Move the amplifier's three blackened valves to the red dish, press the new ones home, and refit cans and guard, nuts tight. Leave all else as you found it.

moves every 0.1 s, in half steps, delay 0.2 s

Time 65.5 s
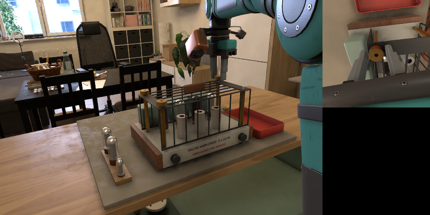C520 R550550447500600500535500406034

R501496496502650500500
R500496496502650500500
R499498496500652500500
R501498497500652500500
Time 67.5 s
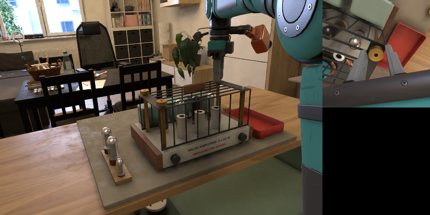C520 R550550446500600500563500578034

hold
hold
hold
R500496497
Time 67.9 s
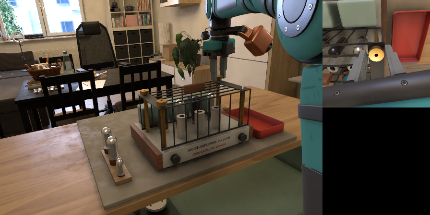C520 R550550447500600500581500559034

R500496497500476500478
R500496497500432500500
R500496497500388500500
R500494497500362500500
R500494497500352500500
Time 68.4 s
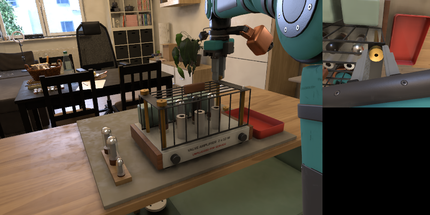C520 R550550447500600500561500579024

R501494497500350500500
R499494498500348500500
R500494496500348500500
R501494496500348500500
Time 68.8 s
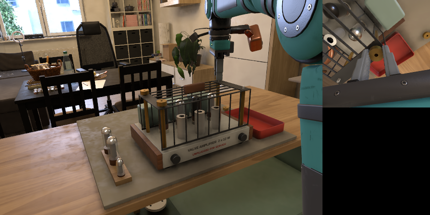C520 R550550447500600500484500599024

R499494497500350500500
R499494497500350500500
R500494497500350500500
R501494497500348500500
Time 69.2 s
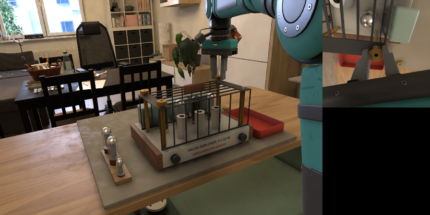C520 R550550447500600500416500554024

R501494497500348500500
R500494498500348500500
R500494498500350500500
R501494498500350500500
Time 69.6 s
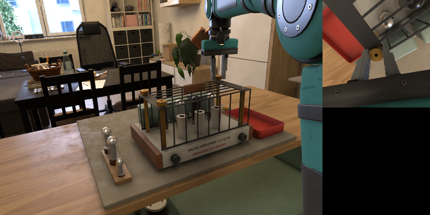C520 R550550447500600500404500474024

R499494497500350500500
R500494497500348500500
R500494497500348500500
R501494497500348500500
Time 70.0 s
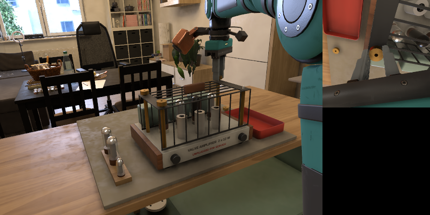C520 R550550447500600500454500411024

R499494498500350500500
R500494498500350500500
R501494496500350500500
R501496496498348499500
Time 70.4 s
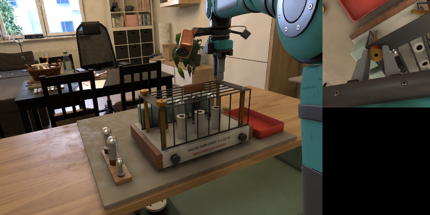C520 R550549447500600501536501407024

R499498497498348499500
R500496497499374499500
R499492498500418500500
R501490497
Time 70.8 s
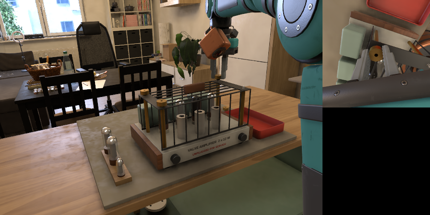C520 R550549447499600500593500462024

hold
hold
hold
hold
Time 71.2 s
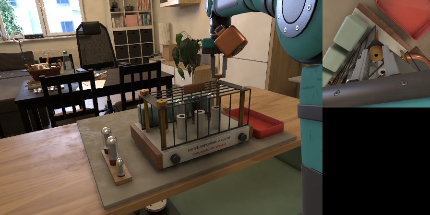C520 R551549447499600500598500478024

R500478498502508500500
R501464504502516500500
R507460529500528500500
R513474561500538500500
R521506590500544500500
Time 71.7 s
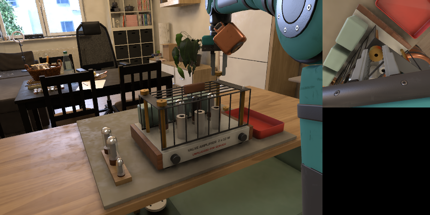C520 R551545448500600500596500472024

R526536608500548500500
R528558612500548500500
R528570613500548500500
R527574612502548499500
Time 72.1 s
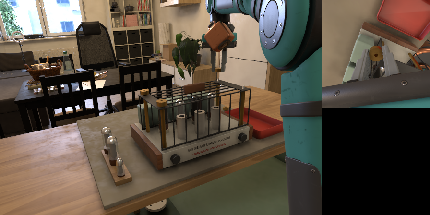C520 R554548463500600500586500448024

R525576611502548499500
R527578611503548500500
R526580612503548500500
R526586606501548501500
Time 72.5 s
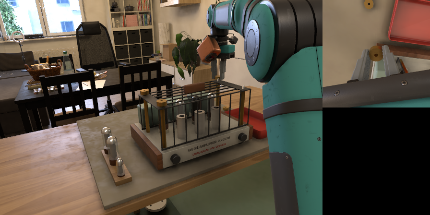C520 R558560482500600499569500428024

R524592599500548500500
R521602587500548500500
R517608574501548498500
R513604552503548499500
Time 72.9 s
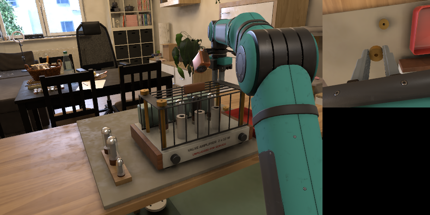C520 R562575498500600499547499412024

R507592532503546499500
R503570514502534501500
R501552504502520501500
R500538500
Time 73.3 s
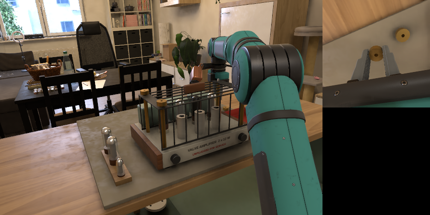C520 R564591505500600500523500403024

R500524498
R501514496
hold
hold
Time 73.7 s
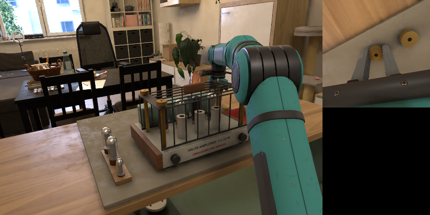C520 R564597506500600500520500402024

hold
R500498498500500500514
hold
hold
hold
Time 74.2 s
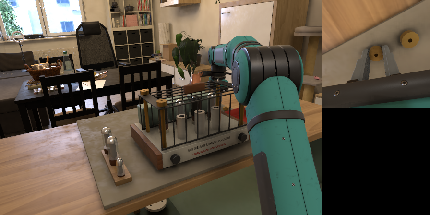C520 R564597506500600500520500402035

R498480498500504500500
R498454498500512500500
R494420491500522500500
R484392479500532500500
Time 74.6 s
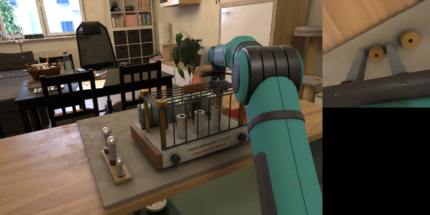C520 R564596506500600500519500402038

R470380459500540500500
R452382439500546500500
R436394421500548500500
R424410407500548500500
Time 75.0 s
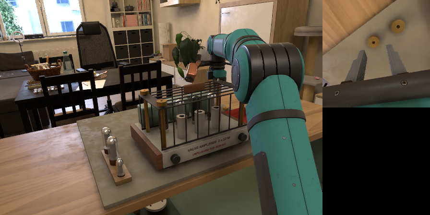C520 R561581502500600500502500400038

R417426399500548500500
R413438394500548500500
R410448391500548500500
R409454390500548500500
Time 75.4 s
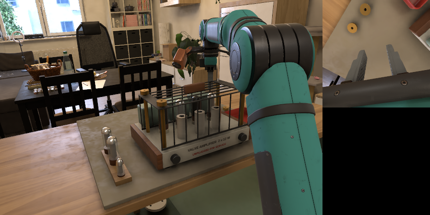C520 R549567488500600500475500403038

R407456388501548502500
R407456386501548502500
R407456386501548502500
R407458388500548500500
